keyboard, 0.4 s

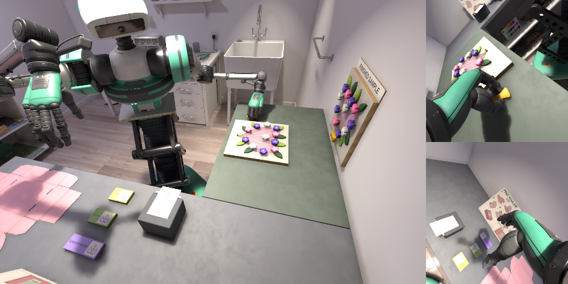R -380 276 408, 0 100 0, 19 0 -98, 96, tips 15 -12 123, 21 106 124, 4 106 125, -13 107 122, -28 104 102. L 184 649 972, -1 100 0, 42 1 91, 14, tips 15 -29 124, 24 -59 125, 6 -58 125, -10 -40 66, -21 -39 60. Base. Camera 667, -4 65 76, 100 7 0

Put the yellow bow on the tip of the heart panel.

L> a1 r2 s1 x14 thumb 1 -8 -3 index -1 4 -2 middle -1 4 -2 ring 0 0 -4 little 1 -1 -3
